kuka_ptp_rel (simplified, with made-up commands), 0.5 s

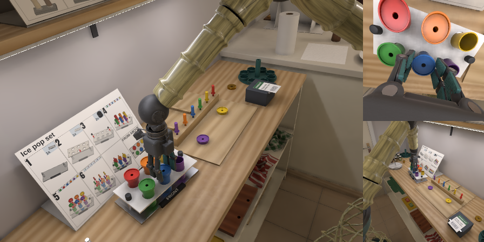R joints 128 -9 29 82 -23 -49 64, 798 121 970, 1 0 -100, -40 -92 -1, 51. Torso joints 647. Base. Camera 492 711 1616, 29 -76 -58, -95 -30 -8

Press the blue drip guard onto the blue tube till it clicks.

PTP_REL {A1 -0.86, A2 -0.31, A3 -0.40, A4 -0.25, A5 -0.05, A6 0.65, A7 -0.04}
GRIP(40.7)
